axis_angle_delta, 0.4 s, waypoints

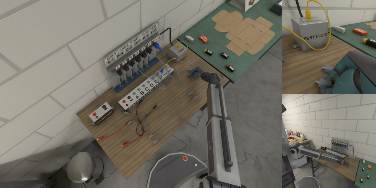R 702 -452 794, 38 41 -83, 74 -67 0, 0, tips 16 39 121, 16 62 122, 7 35 84, -8 30 76, -18 32 68. Base. Camera 269 228 1949, 38 -20 -90, -50 -87 -2

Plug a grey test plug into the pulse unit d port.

position: 0.1 0.0 1.2; thumb: 0.0 0.8 -0.3; index: 0.1 -0.9 -0.2; middle: 0.0 -0.2 -0.6; ring: 0.0 -0.1 -0.6; little: 0.2 -0.1 -0.6
base: 0.0 0.0 0.0
